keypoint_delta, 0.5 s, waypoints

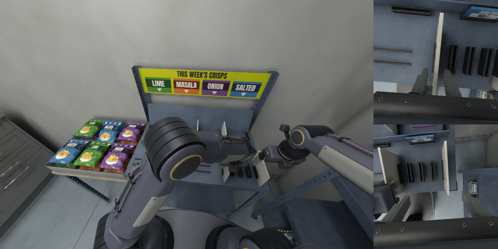R 343 484 257, 2 98 17, 99 0 -11, 102. L 203 594 301, 2 98 20, 99 0 -10, 30. Base. Camera 1542, 0 70 71, 100 0 0

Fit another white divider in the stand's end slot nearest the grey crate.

R500500498499500501500500503 L500506500470500503530500497
